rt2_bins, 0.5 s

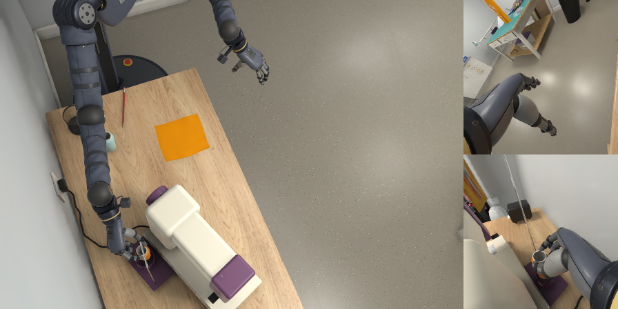R 538 -768 184, 69 10 -72, 15 -99 1, 14, tips 16 28 124, 15 68 125, 7 45 63, -10 43 56, -22 41 51. L 611 -21 158, 0 0 -100, -100 0 0, 96, tips 15 12 123, 21 -106 124, 4 -106 125, -13 -107 122, -28 -104 102. Camera 771 -959 1629, -6 38 -92, 92 37 9

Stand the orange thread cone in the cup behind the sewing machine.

0 129 128 103 128 128 128 254 128 128 128 128 128 128 128 128 128 128 128 128 128 128 128 128 128 128 128 128 128 0 128 128 128 128 128 128 128 128 128 128 128 128 128 128 128
